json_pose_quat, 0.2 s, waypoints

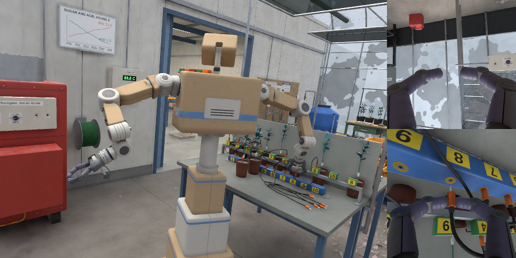R 53 -670 83, 45 -38 -81, 67 74 3, 7, tips 0 -12 130, 0 11 131. L -277 680 212, -18 84 -51, -98 -21 0, 25, tips 0 21 130, 0 -20 131. Base. Camera -1285 517 625, 94 -30 -18, -29 -95 9
{"right": {"position": [0.053, -0.670, 0.083], "rotation": [0.294, 0.349, 0.884, -0.096], "gripper": 0.007, "thumb": [0.000, -0.012, 0.130], "index": [0.000, 0.011, 0.131]}, "left": {"position": [-0.277, 0.680, 0.212], "rotation": [0.312, -0.675, 0.545, 0.387], "gripper": 0.025, "thumb": [0.000, 0.021, 0.130], "index": [0.000, -0.020, 0.131]}, "base": [0.000, 0.000, 0.000]}

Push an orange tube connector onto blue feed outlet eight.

{"right": {"position": [0.053, -0.669, 0.083], "rotation": [0.293, 0.349, 0.885, -0.097], "gripper": 0.000, "thumb": [0.000, 0.002, 0.120], "index": [0.000, -0.012, 0.115]}, "left": {"position": [-0.277, 0.679, 0.212], "rotation": [0.311, -0.675, 0.546, 0.387], "thumb": [0.000, 0.021, 0.131], "index": [0.000, -0.021, 0.131]}}
